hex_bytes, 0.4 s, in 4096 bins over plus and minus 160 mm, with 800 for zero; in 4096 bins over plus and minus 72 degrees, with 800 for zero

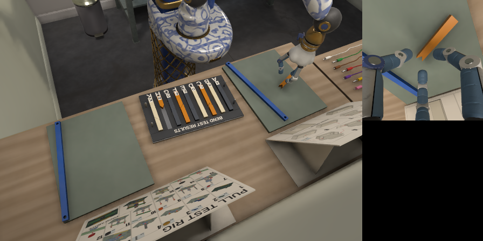R 452 678 614, -4 100 2, 78 4 -62, 38, tips 0 -27 147, 24 14 147, -24 14 147. Base. Camera 751, 2 87 50, 100 -3 0

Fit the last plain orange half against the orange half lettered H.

9458A989180580F89CBBD800800800800800800800800800800800800
